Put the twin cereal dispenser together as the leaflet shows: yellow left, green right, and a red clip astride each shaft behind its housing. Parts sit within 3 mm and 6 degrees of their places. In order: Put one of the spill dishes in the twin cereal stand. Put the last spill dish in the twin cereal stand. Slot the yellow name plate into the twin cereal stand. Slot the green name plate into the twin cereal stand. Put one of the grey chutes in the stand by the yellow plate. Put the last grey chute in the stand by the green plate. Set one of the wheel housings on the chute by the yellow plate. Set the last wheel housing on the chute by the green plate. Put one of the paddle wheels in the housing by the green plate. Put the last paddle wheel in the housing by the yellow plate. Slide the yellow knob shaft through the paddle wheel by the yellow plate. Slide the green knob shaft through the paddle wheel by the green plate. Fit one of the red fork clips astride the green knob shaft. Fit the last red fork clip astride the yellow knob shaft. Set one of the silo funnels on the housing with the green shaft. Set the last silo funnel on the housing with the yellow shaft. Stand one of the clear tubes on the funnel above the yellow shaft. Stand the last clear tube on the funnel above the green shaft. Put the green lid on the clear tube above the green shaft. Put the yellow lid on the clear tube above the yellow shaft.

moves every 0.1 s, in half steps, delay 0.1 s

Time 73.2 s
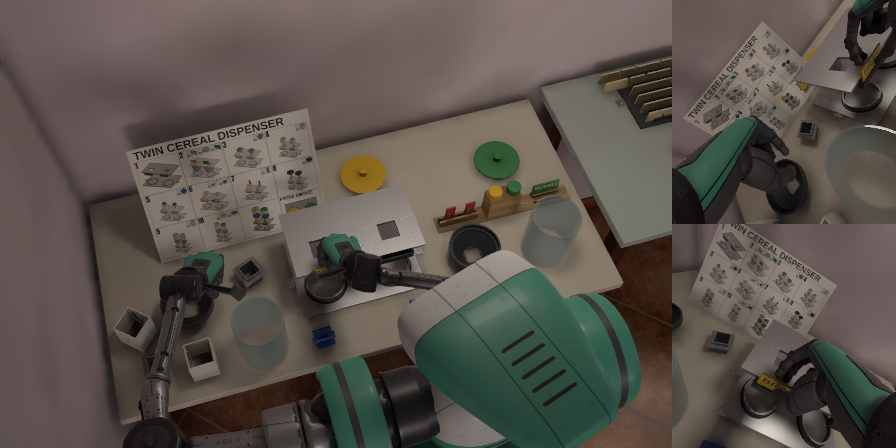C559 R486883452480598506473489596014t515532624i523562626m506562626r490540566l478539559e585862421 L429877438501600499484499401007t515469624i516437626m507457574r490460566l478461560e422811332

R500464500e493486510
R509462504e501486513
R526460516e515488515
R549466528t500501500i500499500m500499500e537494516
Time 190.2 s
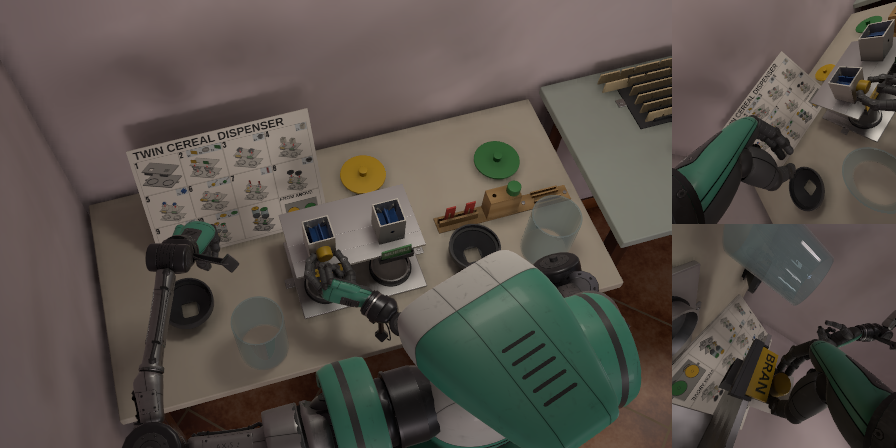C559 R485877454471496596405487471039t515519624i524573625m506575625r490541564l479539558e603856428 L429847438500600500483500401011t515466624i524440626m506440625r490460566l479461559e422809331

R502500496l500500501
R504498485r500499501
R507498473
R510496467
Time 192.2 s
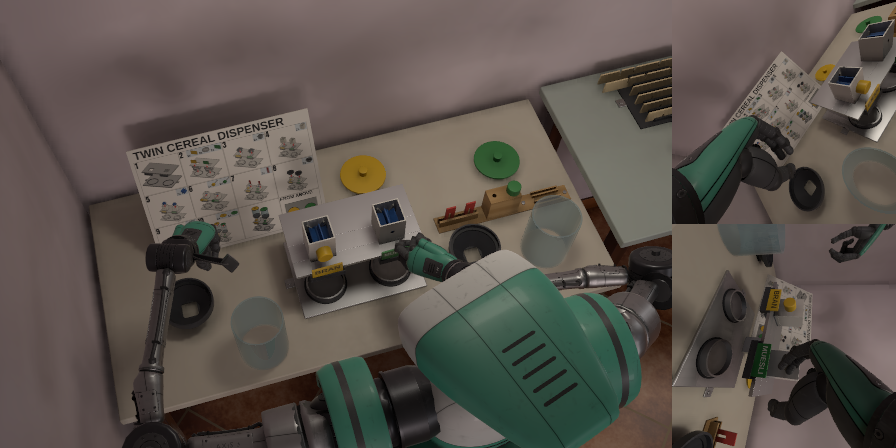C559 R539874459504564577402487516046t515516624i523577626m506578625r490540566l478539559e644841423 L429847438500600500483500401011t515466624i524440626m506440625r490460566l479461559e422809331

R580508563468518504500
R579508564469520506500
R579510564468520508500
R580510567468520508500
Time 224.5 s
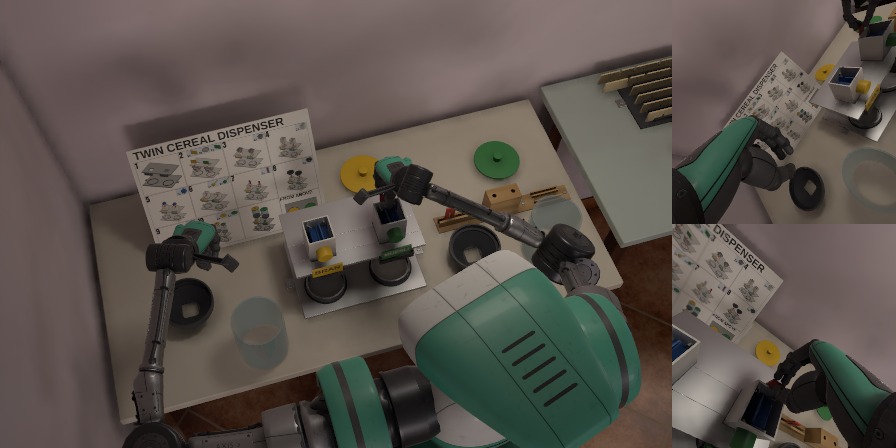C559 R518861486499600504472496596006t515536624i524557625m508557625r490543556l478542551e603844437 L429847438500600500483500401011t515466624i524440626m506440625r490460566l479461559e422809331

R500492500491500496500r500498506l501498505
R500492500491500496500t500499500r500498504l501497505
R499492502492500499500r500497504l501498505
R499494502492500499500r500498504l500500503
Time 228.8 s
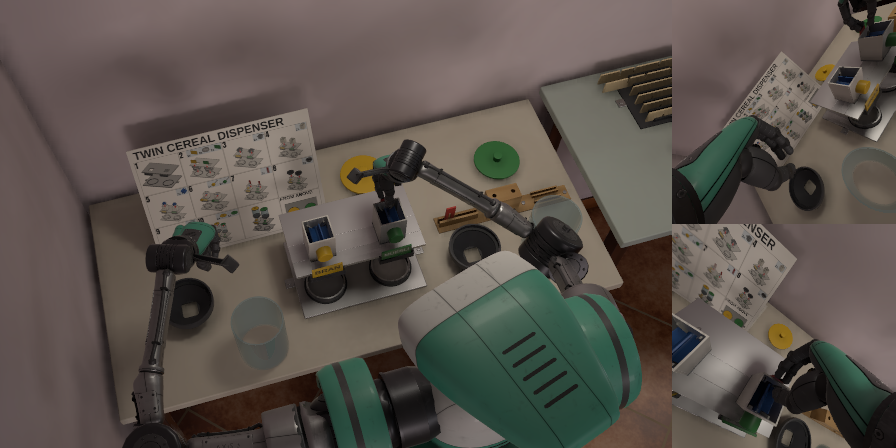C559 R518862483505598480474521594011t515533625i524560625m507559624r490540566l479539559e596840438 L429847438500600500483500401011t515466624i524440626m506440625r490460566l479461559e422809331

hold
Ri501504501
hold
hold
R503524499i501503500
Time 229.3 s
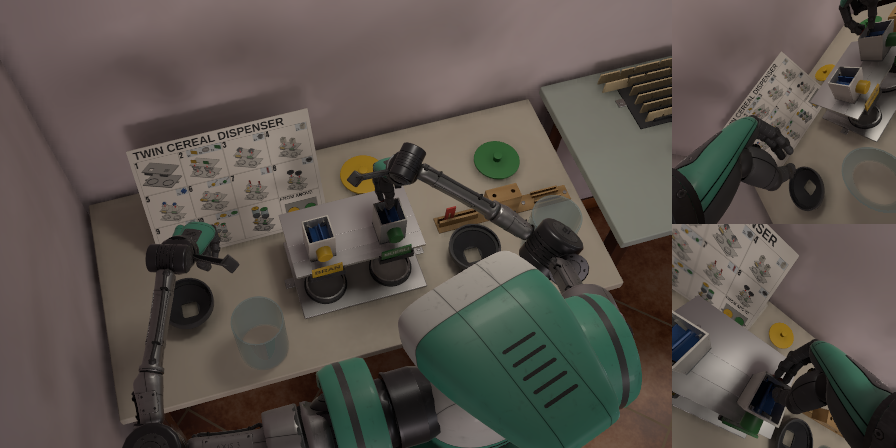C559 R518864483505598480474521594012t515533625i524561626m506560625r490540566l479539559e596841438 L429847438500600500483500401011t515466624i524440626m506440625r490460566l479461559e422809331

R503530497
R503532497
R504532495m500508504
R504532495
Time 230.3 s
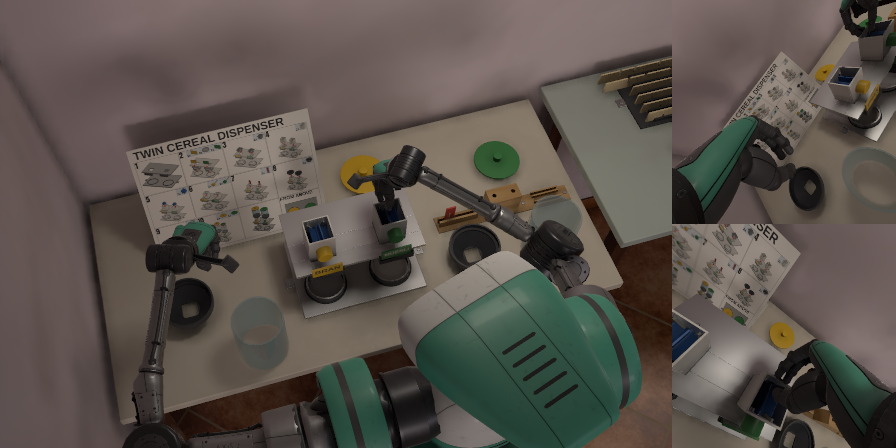C559 R518865483505598480474521594012t515533625i524561625m506560625r490540566l479539559e597842438 L429847437500600500483500401011t515466624i524440626m506440625r490460566l479461559e422809331

R502492496
R501486498i500499500
R500486500i500497499m500504502
R502486501i500497499m500497499
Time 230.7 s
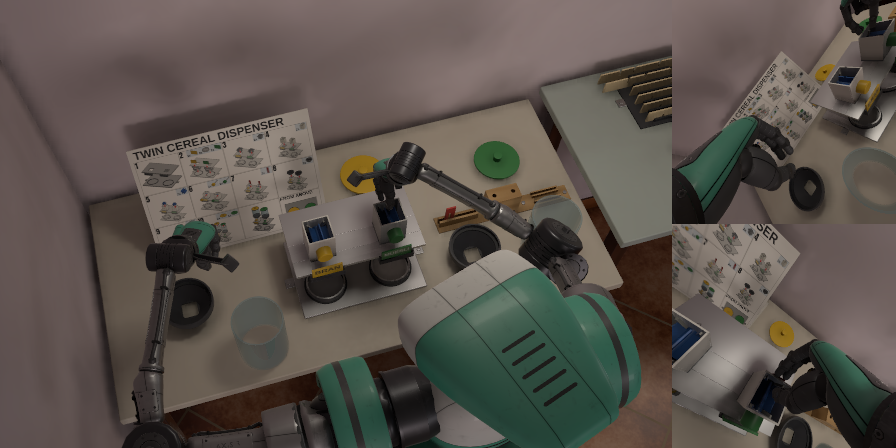C559 R519863483506597479474522594017t515533625i524563627m507569629r490540566l479539559e596841438 L429847438500600500483500401011t515466624i524440626m506440625r490460566l479461559e422809331

R505486509i500498499m499493496
R508484517m500493496
R509482524
R510480526
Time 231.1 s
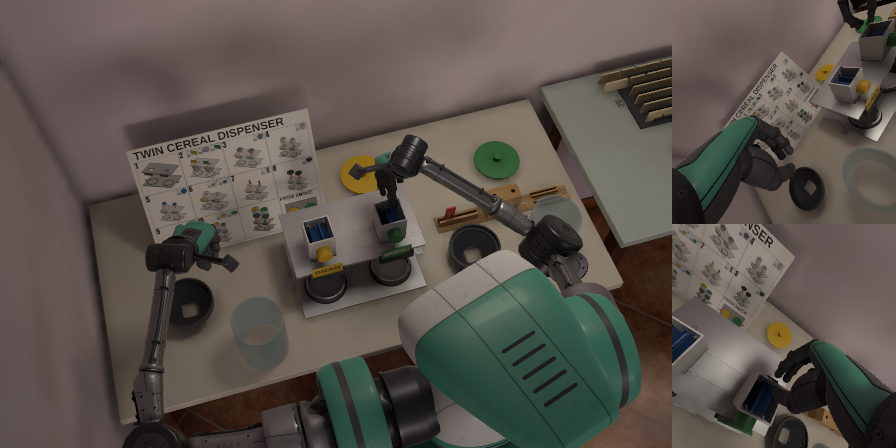C559 R520860485506597478474523594013t515533625i524561625m506562625r490540566l479539559e596839439 L429847438500600500483500401011t515466624i524440626m506440625r490460566l479461559e422809331

R511480524m500499500
R509484519
R504490511
hold
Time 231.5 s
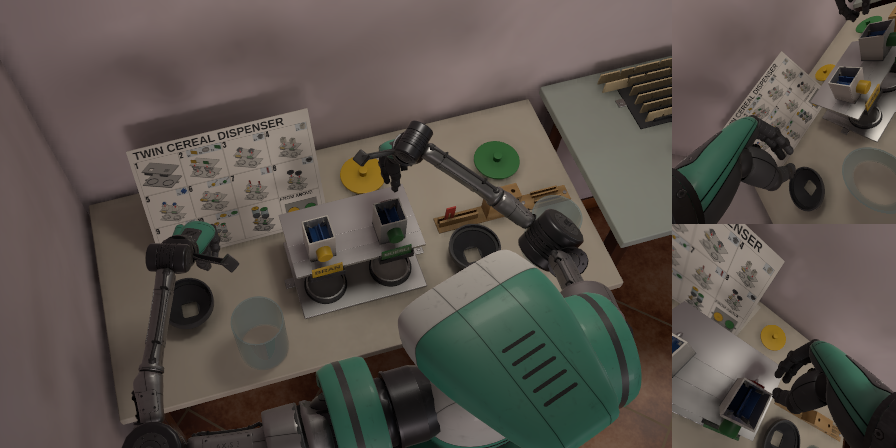C559 R522856490506597478474523594012t515533625i524560625m507561625r490540566l479539559e596836440 L429847438500600500483500401011t515466624i524440626m506440625r490460566l479461559e422809331

hold
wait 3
R500502500
hold
hold
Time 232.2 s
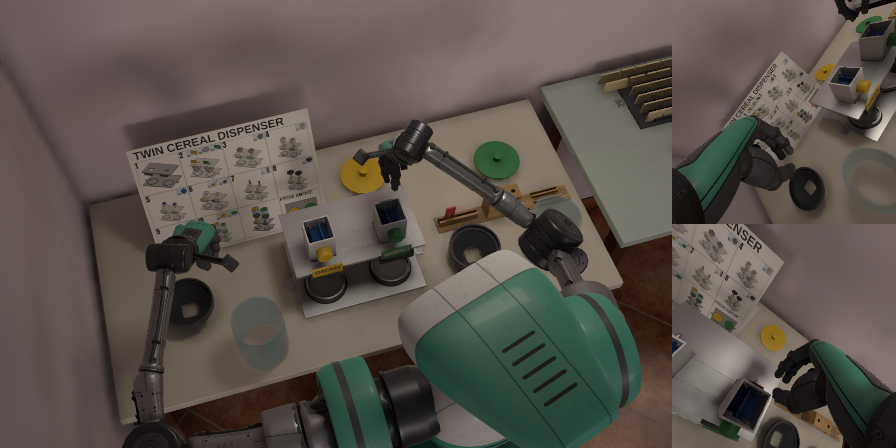C559 R522856490506597478474523594012t515533625i524560625m507560625r490540566l479539559e596836440 L429847438500600500483500401011t515466624i524440626m506440625r490460566l479461559e422809331

hold
R519502495502494501500
R543504490506488502500
R570506484509484504500
R585506480509480504500
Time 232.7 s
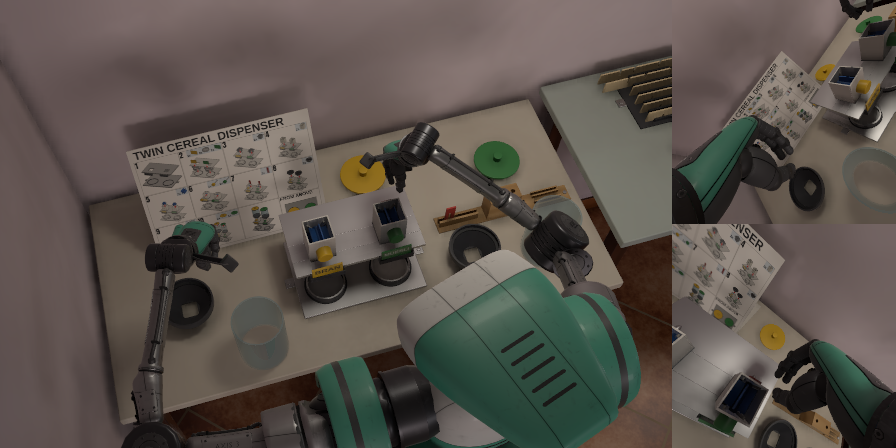C559 R526857489506598480470521593012t515533625i524561625m507560625r490540566l479539559e601838440 L429847438500600500483500401011t515466624i524440626m506440625r490460566l479461559e422809331

R597510476509476504500e616520469
R602510474511474505500
R607510474510474507500
R604510475510474507500
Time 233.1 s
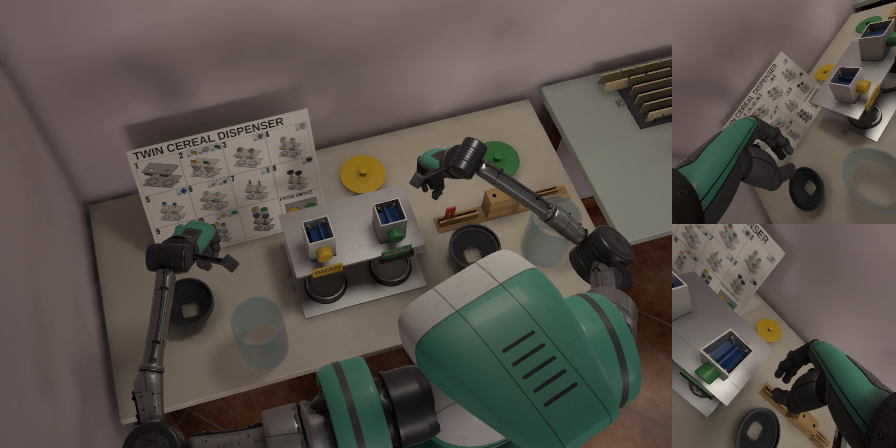C559 R546859485505599490454512588012t515533625i524561625m507560625r490540566l479539559e624843433 L429847438500600500483500401011t515466624i524440626m506440625r490460566l479461559e422809331

R596510478510476507500
R585508480508478508500
R565506485505484504500
R544504488503488503500
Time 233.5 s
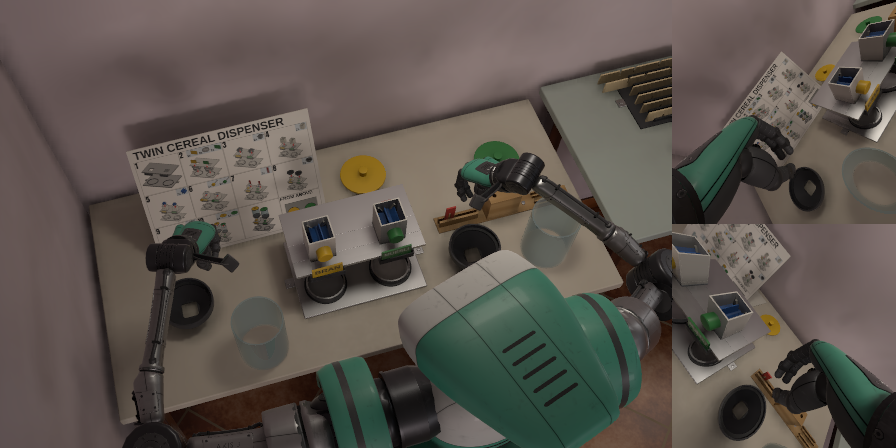C559 R566861480501600498439502579012t515533625i524561625m507560625r490540566l479539559e648840419 L429847438500600500483500401011t515466624i524440626m506440625r490460566l479461559e422809331

R522502494
R507500499500498500500
hold
hold
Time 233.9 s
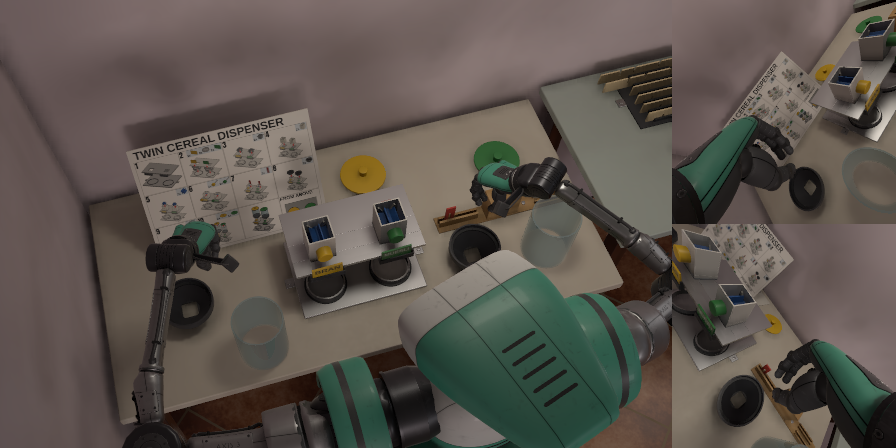C559 R572862479500600500434500576012t515533625i524561625m507560625r490540566l479539559e655837413 L429847438500600500483500401011t515466624i524440626m506440625r490460566l479461559e422809331

B500499500
B503493500
B508481500
B514468500
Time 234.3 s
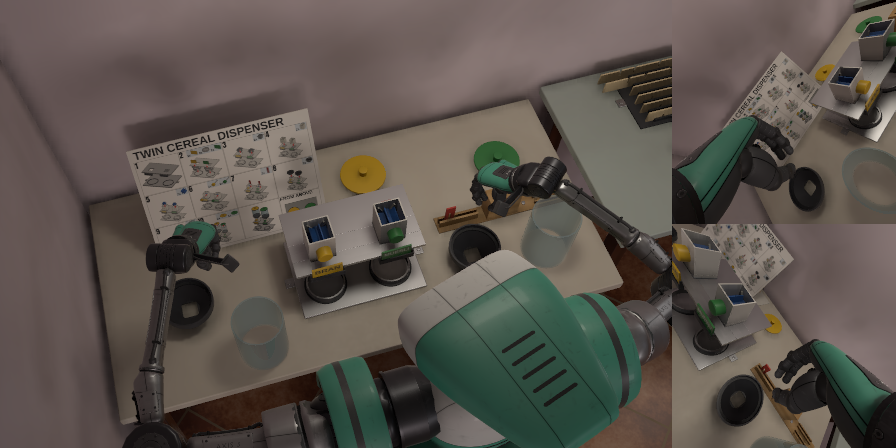C559 R573861479500600500435500576012t515533625i524561625m507560625r490540566l479539559e656837414 L429847438500600500483500401011t515466624i524440626m506440625r490460566l479461559e423809332

B518456500
B521449501
B523445501
B523445501
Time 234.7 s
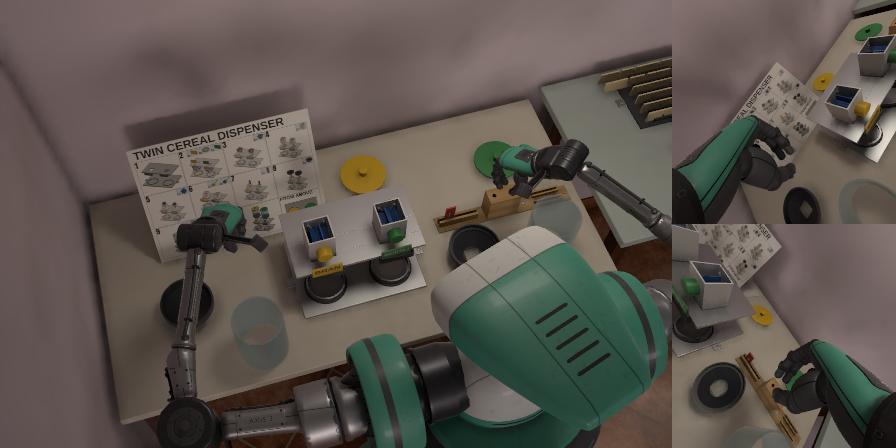C559 R587862491500600500435500576012t515533625i524561625m507560625r490540566l479539559e670837426 L444847450500600500483500401011t515466624i524440626m506440625r490460566l479461559e438809343

B521448500
B518456500
B514467500
B509479500
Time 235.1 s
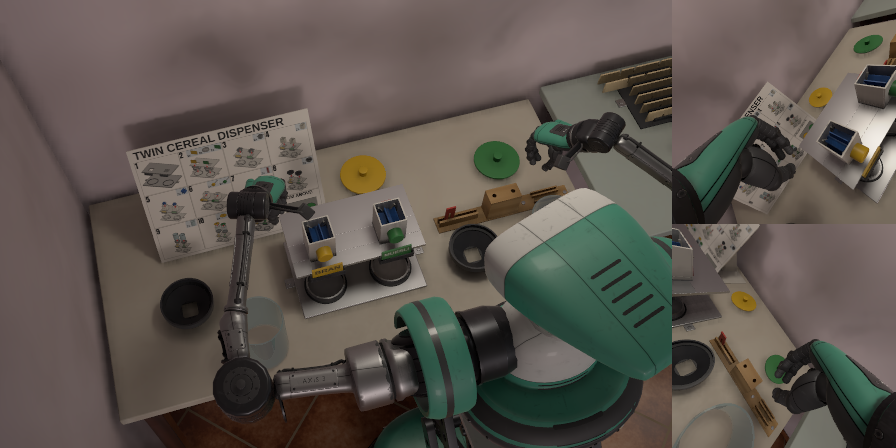C559 R607862507500600500434500575012t515533625i524561625m507560625r490540566l479539559e689837441 L464847465499600500483500401011t515466624i524440626m506440625r490460566l479461559e456809358

hold
hold
hold
hold
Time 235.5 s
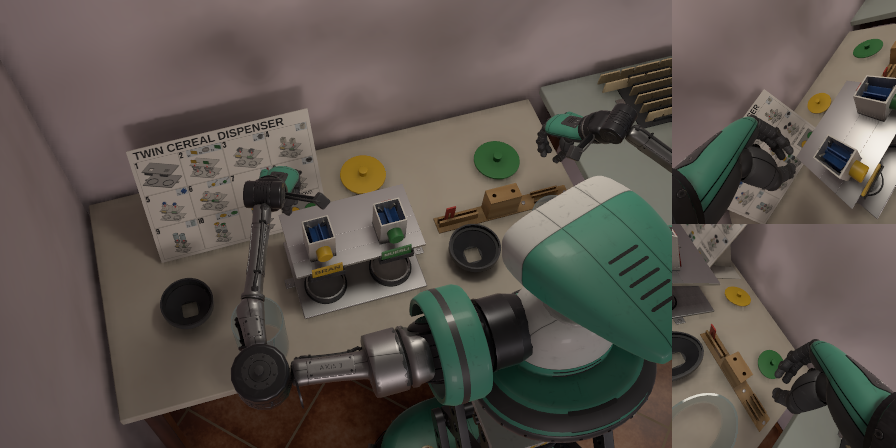C559 R611862510500600500434500575012t515533625i524561625m507560625r490540566l479539559e693837444 L468847469499600500483500401011t515466624i524440626m506440625r490460566l479461559e461809361

hold
hold
hold
hold
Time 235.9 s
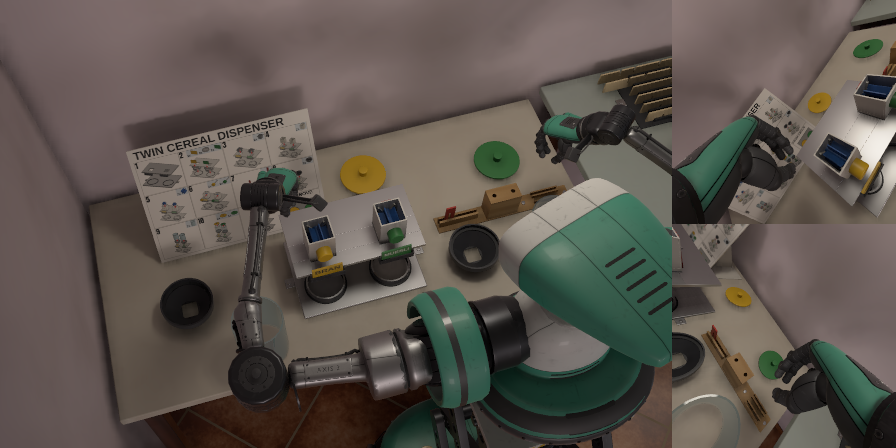C559 R611862510500600500434500575012t515533625i524561625m507560625r490540566l479539559e693837444 L468847468500600500484500401011t515466624i524440626m506440625r490460566l479461559e461809361

hold
hold
L521500507502498501500t500501500i500499500m500499500
L546504513503494499500
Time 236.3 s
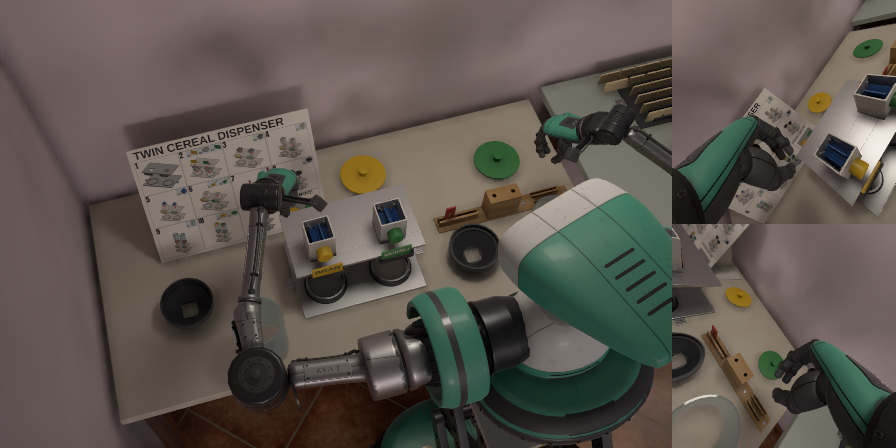C559 R610862510500600500434500575012t515533625i524561625m507560625r490540566l479539559e693837444 L467847468500600500484500401011t515466624i524440626m506440625r490460566l479461559e461809361

L569506521503490499500t500501500m500499500
L585510526504488500500
L598512529506486501500
L604516532507486499500
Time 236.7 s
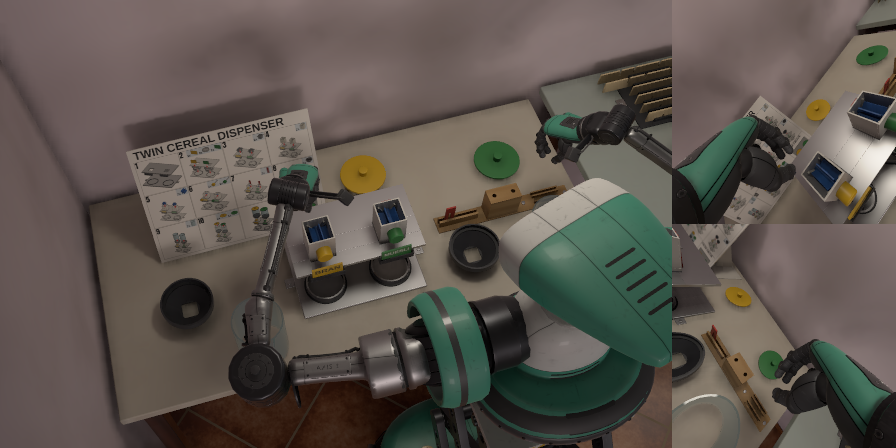C559 R611862510500600500434500576012t515533625i524561625m507560625r490540566l479539559e693837444 L481848472500600502490502401013t515467624i524439626m506439625r490460566l479461559e461814366

L605518534505486498500
L605520534504486500500
L605522534506486501500
L605524534506486501500
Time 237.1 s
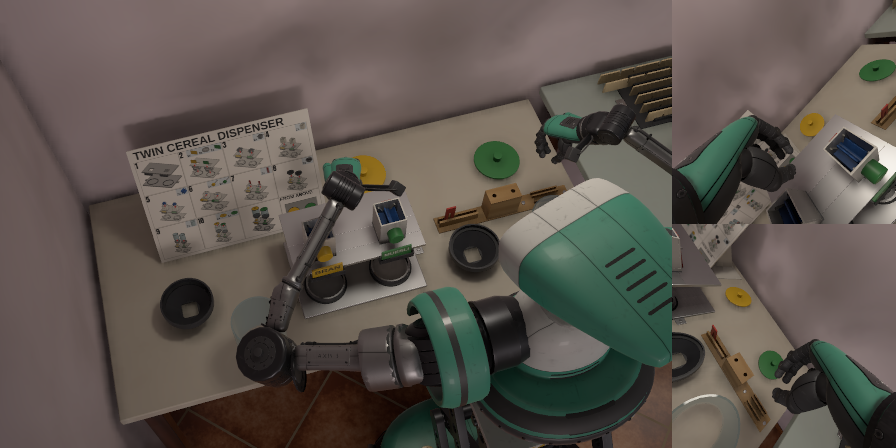C559 R611862510500600500434500575012t515533625i524561625m507560625r490540566l479539559e693837444 L503852479500600506500506400014t515468624i524439626m506439625r490460566l479461559e463828380

L603530533506486501500
L601536534506486501500e550548580
L596544535506486502500
L592550533504488502500
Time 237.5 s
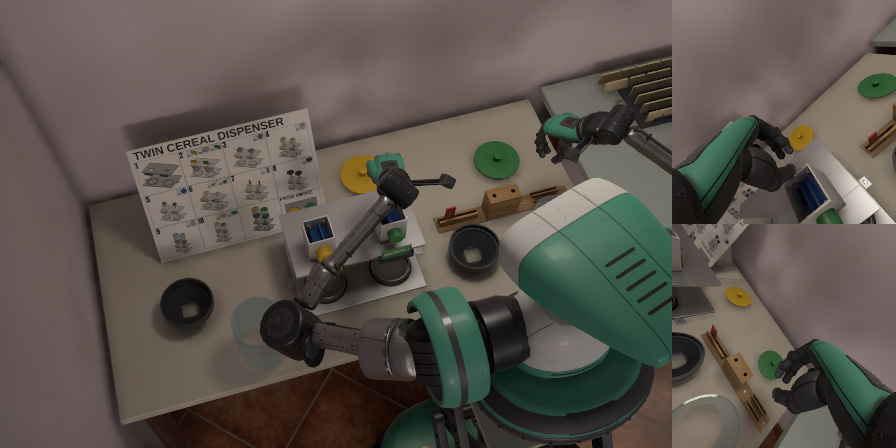C559 R611862510500600500434500575012t515533625i524561625m507560625r490540566l479539559e693837444 L525858487499599510511511401014t515468624i524439626m506439625r490460566l479461559e473841398

L589558532504488502500
L583566529504488502500
L579574525504490500500
L571580522504492500500e557532524
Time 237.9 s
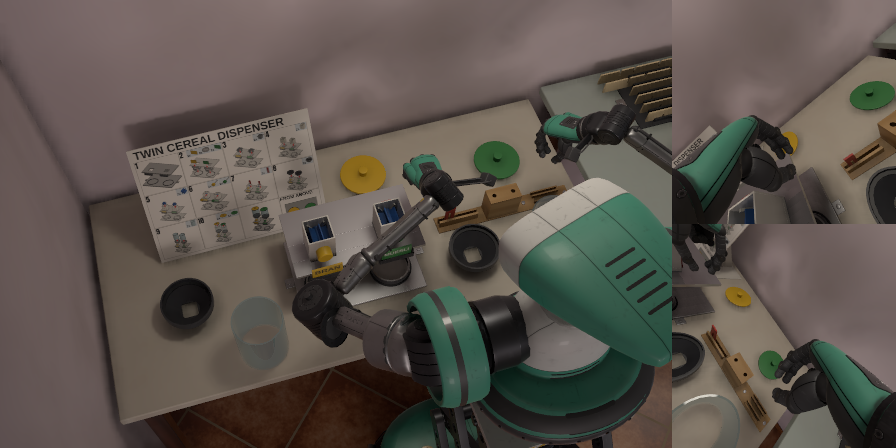C559 R611862510500600500434500575012t515533625i524561625m507560625r490540566l479539559e693837444 L544871494497599513520513403014t515468624i524439626m506439625r490460566l479461559e487850411

L558582516504492502500
L545578513504494502500
L527564507
L512546503
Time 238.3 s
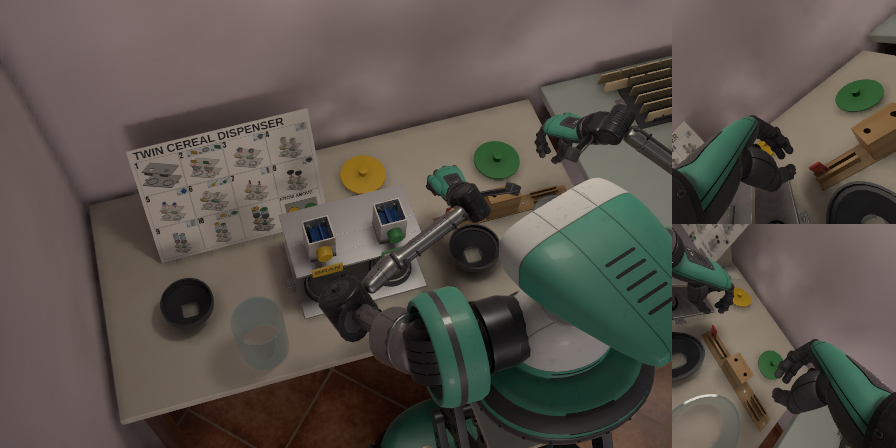C559 R611862510500600500434500575012t515533625i524561625m507560625r490540566l479539559e693837444 L557887498495599515526515405014t515468624i524439626m506439625r490460566l479461559e498857415

L502524501
hold
hold
hold
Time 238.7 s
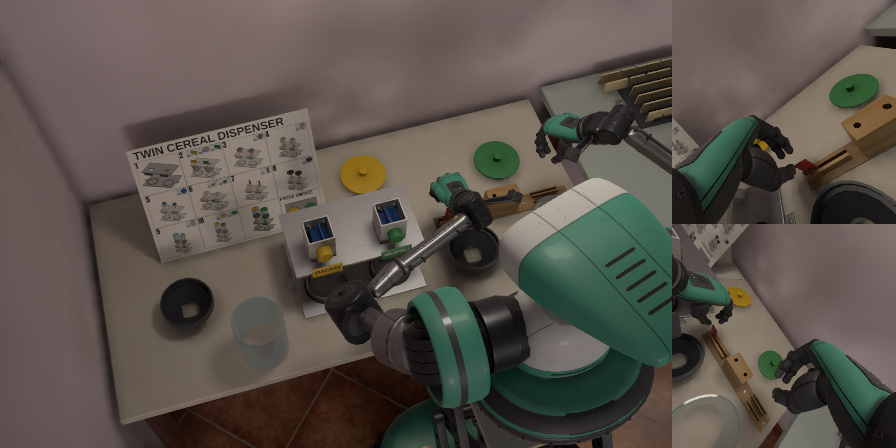C559 R611862510500600500434500575012t515533625i524561625m507560625r490540566l479539559e693837444 L559894499496599515526516405014t515468624i524439626m506439625r490460566l479461559e500859414

L504512502
L507526503500498500500
L508532501
L504530502
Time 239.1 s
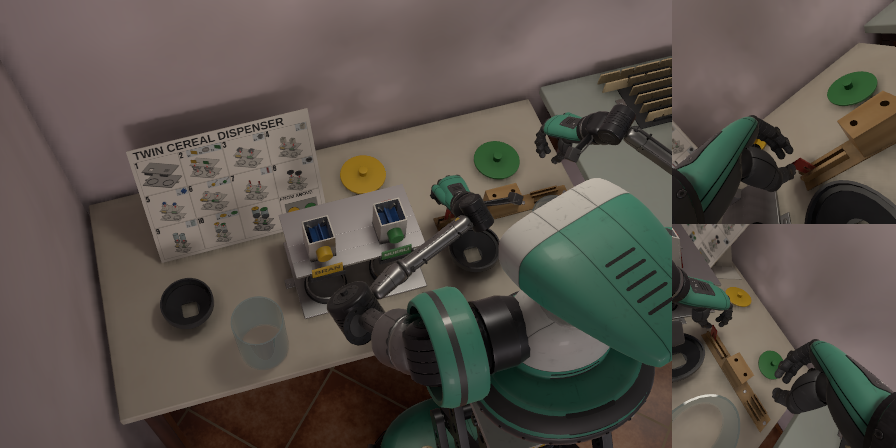C559 R611862510500600500434500575012t515533625i524561625m507560625r490540566l479539559e693837444 L560898499495599515527516405014t515468624i524439626m506439625r490460566l479461559e501860414

L502524501
L502518501e498500499
L500510500
hold
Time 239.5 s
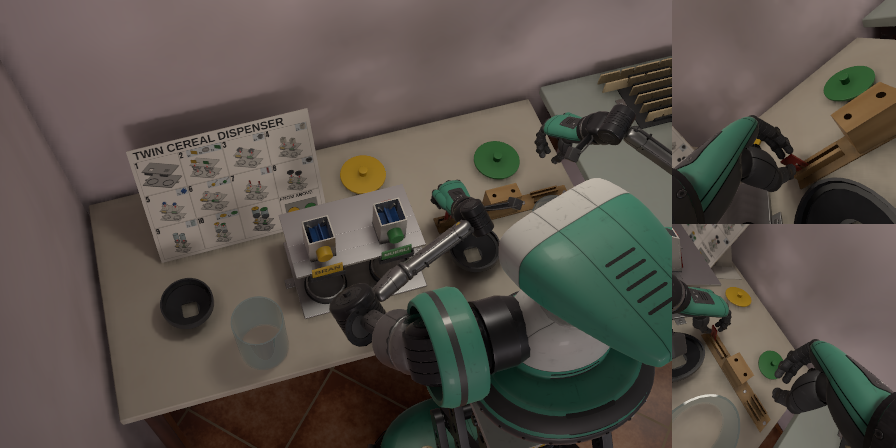C559 R611862510500600500434500575012t515533625i524561625m507560625r490540566l479539559e693837444 L561902500495599515527516405014t515468624i524439626m506439625r490460566l479461559e503861413

hold
Lt500495500i500506500m500505500
hold
Lt500495500i500507499m500505500
Lt500496500i500507499m500505500
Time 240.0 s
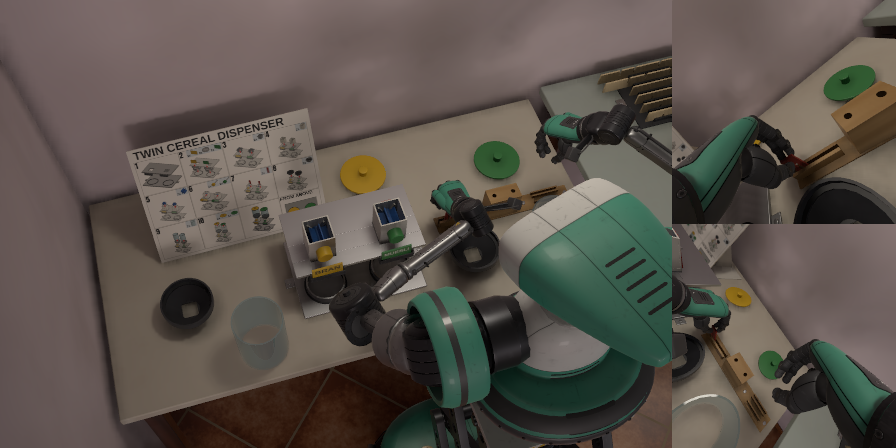C559 R611862510500600500434500575012t515533625i524561625m507560625r490540566l479539559e693837444 L560903500495599515527516405005t515463624i524444626m506443625r490460566l479461559e502861414

Lt500496500m500505500
Lt500499500i499501500m500501500
Lt501492497i498503498m500502498r500500499l500500499
Lt501484494i498506497m499505496r500500497l500500498
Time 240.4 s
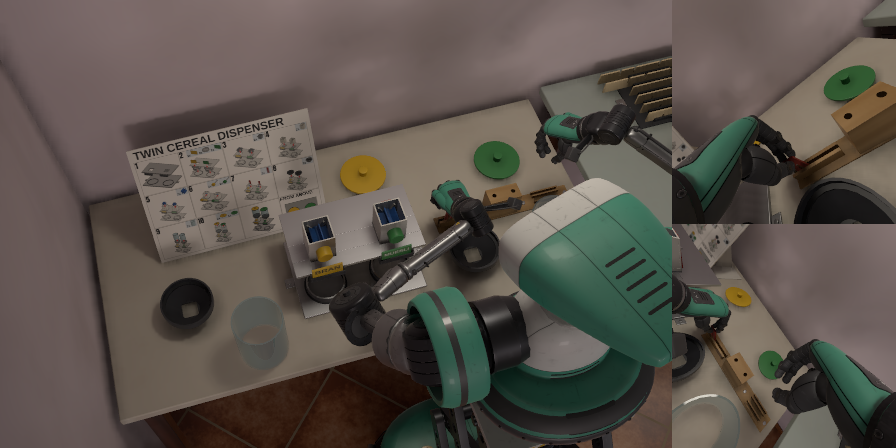C559 R611862510500600500434500575012t515533625i524561625m507560625r490540566l479539559e693837444 L560902500495599515527516405002t515463625i524447626m506446626r490460566l479461559e502861414

Lt502481492i498509496m499508495l501500497
Lt502483493r500500497
Li498510496r500500497l501499497
Lr500500497
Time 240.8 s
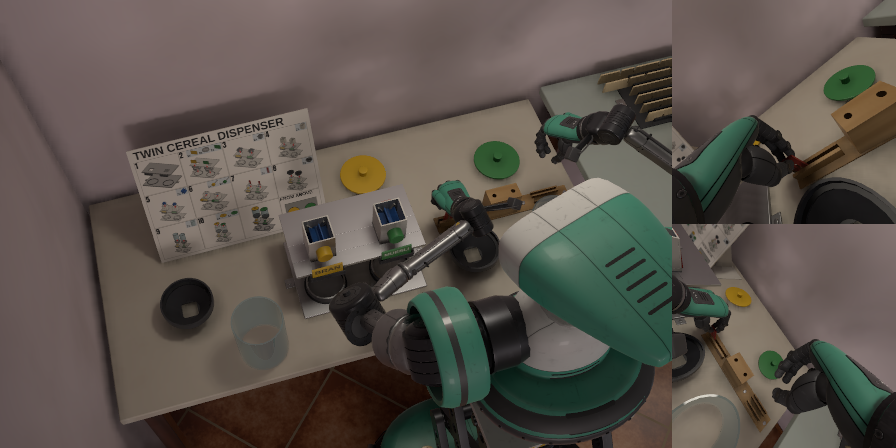C559 R611862510500600500434500575012t515533625i524561625m507560625r490540566l479539559e693837444 L560903500495599515527516405000t515460624i524447625m506446625r490460562l479461556e502861414

Lr500500497l500500498
Lr500500497l500500498
hold
L501490498
L501472498r499499498l500499499
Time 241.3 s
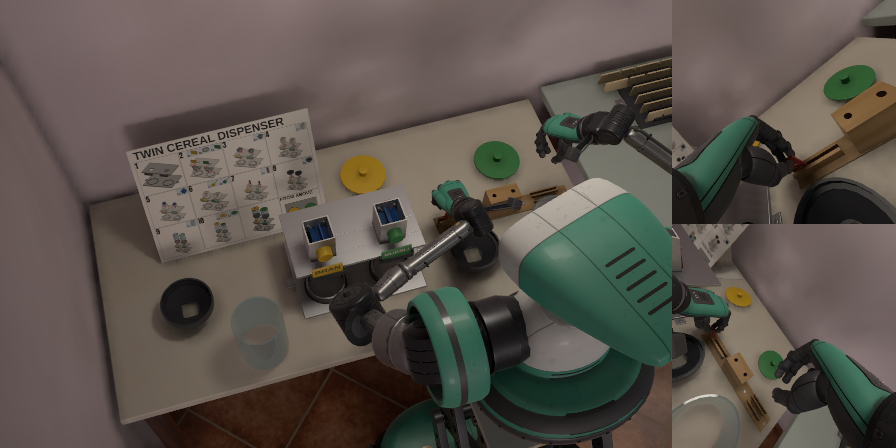C559 R611862510500600500434500575012t515533625i524561625m507560625r490540566l479539559e693837444 L560903500495599515527516405000t515461624i524447625m506446625r491460559l479460553e502861414

L498454499
L497444501
L487432499m500508497r500499499l500499499
L471420496e473474508
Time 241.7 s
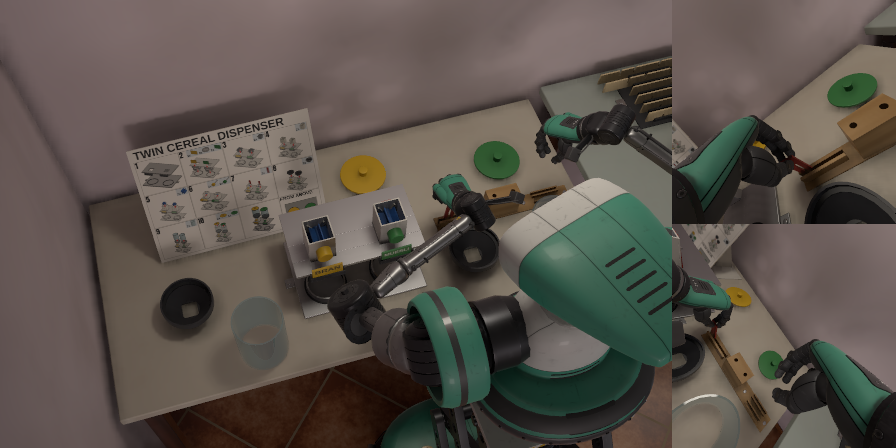C559 R611862510500600500434500575012t515533625i524561625m507560625r490540566l479539559e693837444 L560894499496599515527516405000t515461624i524447625m506446625r490459557l479459552e502859415

L455414494e460468502
L442414493r500498499e454468496
L432416491e452468490
L427420488498500499500e451468483
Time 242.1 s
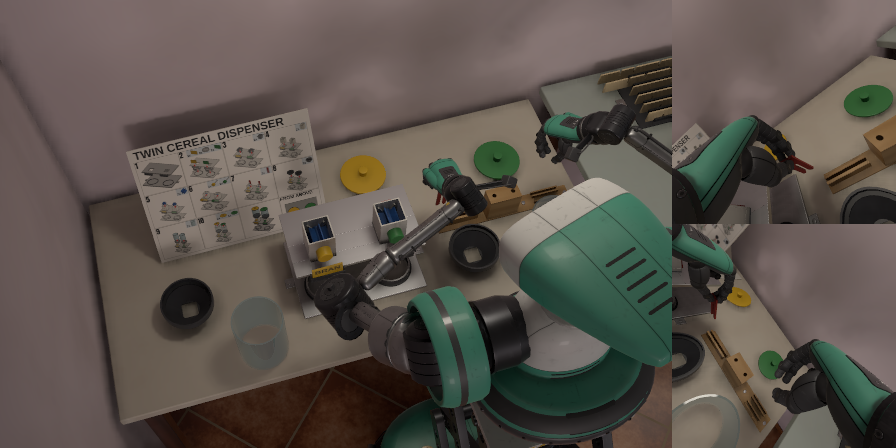C559 R611862510500600500434500575012t515533625i524561625m507560625r490540566l479539559e693837444 L551877498496599516527516405000t515461624i524447625m507446625r490458556l478459551e494853415

L423422487e450466479
L421426486e450466474
L418430484e450466470
L415434481e450466463
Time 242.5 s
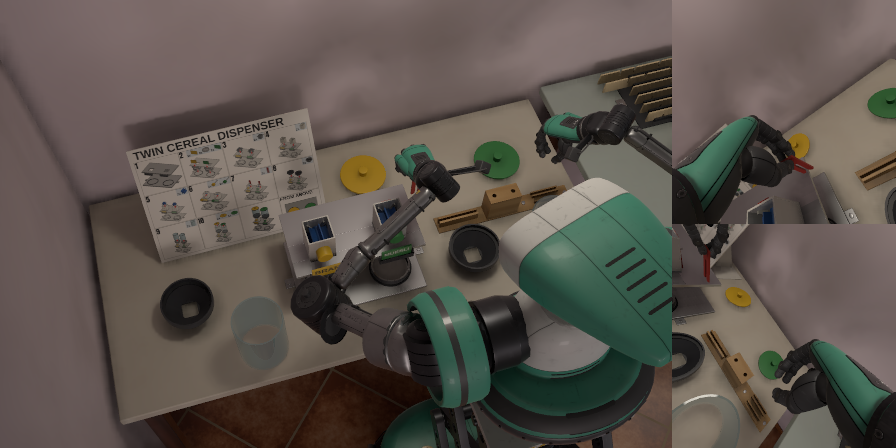C559 R611862510500600500434500575012t515533625i524561625m507560625r490540566l479539559e693837444 L535860495496599515526516405000t515461624i524447625m507446625r490457556l478459551e483846411

L413442476e451466453
L410448470e451464442
L407460462
L406472455
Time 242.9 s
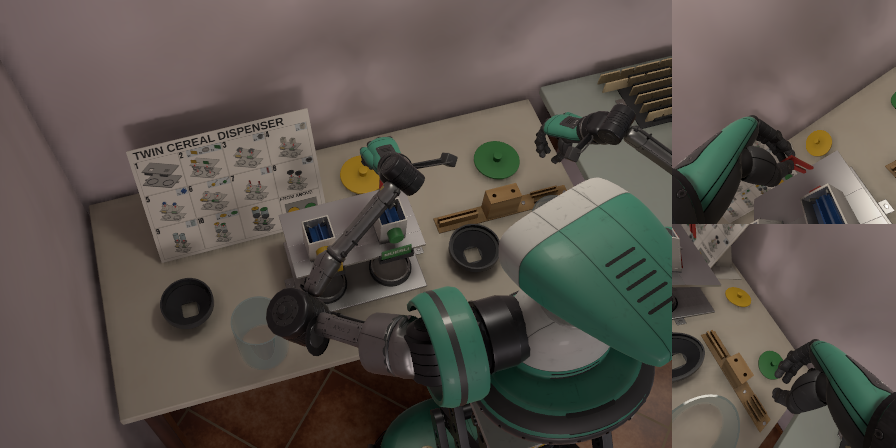C559 R611862510500600500434500575012t515533625i524561625m507560625r490540566l479539559e693836444 L516847490496599515526516405000t515461624i524447625m507446625r490457556l478459551e473839401

L405482453
L402488454
L404494459
L412500467
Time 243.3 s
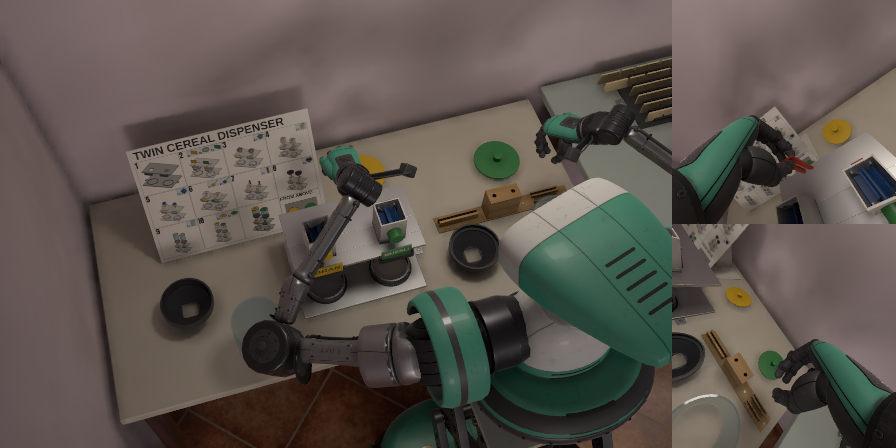C559 R611862510500600500434500575012t515533625i524561625m507560625r490540566l479539559e693836444 L496843481496599515526515405000t515461624i524447625m507446625r490457556l478459551e464829380

L432510475
L458524486
L481524494
hold
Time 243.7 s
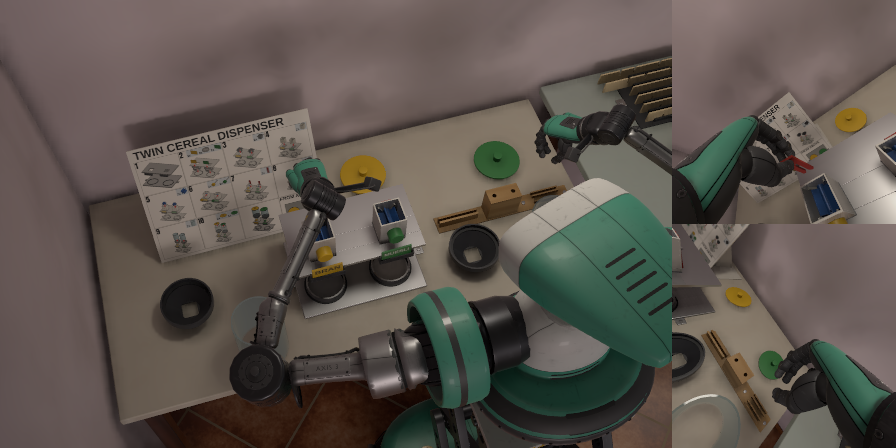C559 R611862510500600500434500575012t515533625i524561625m507560625r490540566l479539559e693836444 L481846475496599515527515405000t515461624i524447625m507446625r490457556l478459551e461816365

hold
L500500500
hold
L500502500t503478490i497512495m499510494
L500504500498498499500t503477490m499511494
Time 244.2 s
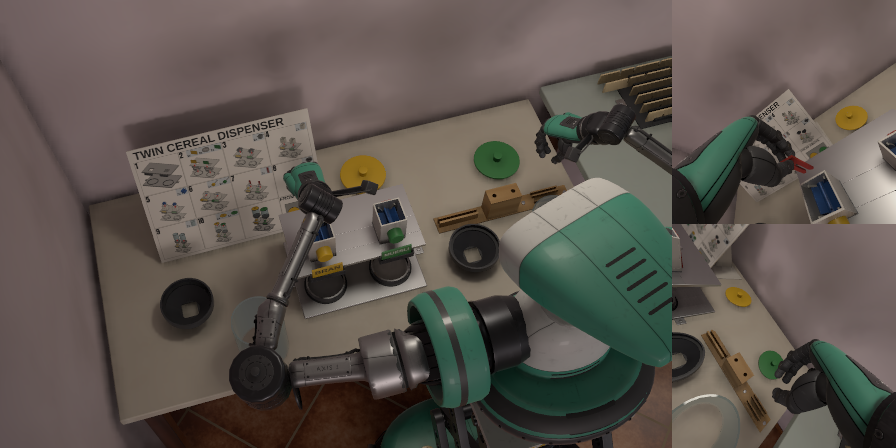C559 R611862510500600500434500575012t515533625i524561625m507560625r490540566l479539559e693836444 L480847475496599515527515405000t515461624i524447625m507446625r490457556l478459551e461815364

L499504502496498498500
L499504502496498500500t503476490m498511494
L499506502496498500500
L499506502496498498500
